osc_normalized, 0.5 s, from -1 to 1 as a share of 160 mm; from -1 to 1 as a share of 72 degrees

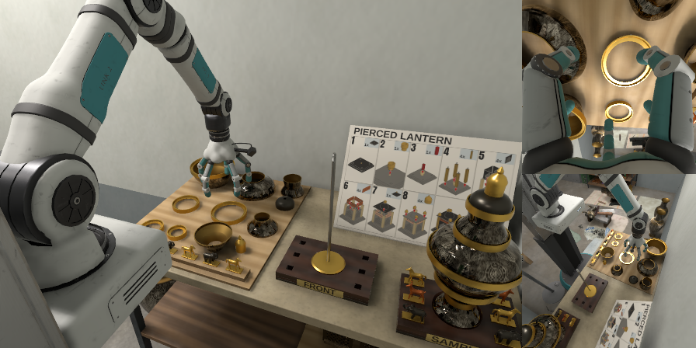R 631 53 102, 1 1 -100, -63 78 0, 131, tips 0 -76 147, 69 -22 147, 42 58 147, -42 58 147, -68 -22 147. Base. Camera -187 -435 641, 80 36 -48, 38 -92 -5

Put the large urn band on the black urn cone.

[-0.192, -0.145, -0.275, -0.004, 0.010, -0.026, -0.62, 0.000, -0.005, -0.008, 0.069, -0.027, -0.005, 0.045, 0.063, -0.005, -0.044, 0.062, -0.006, -0.071, -0.026, -0.006, 0.000, 0.000, 0.000]
